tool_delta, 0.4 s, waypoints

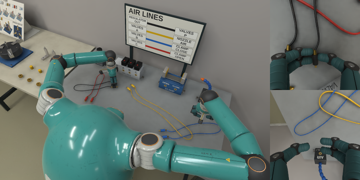R 379 813 511, 25 94 23, -87 11 48, 22, tips 0 -20 129, 12 19 131, -12 19 131. L -136 945 869, 0 100 1, -25 -1 97, 8, tips 0 14 128, 12 -11 129, -12 -12 129. Base. Camera 943, 1 76 64, 100 -2 0

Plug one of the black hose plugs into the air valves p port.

R499500500500500500499t500500500i500500500m500500500 L501501482500500499492t500483490i500513493m500514493 B500500500
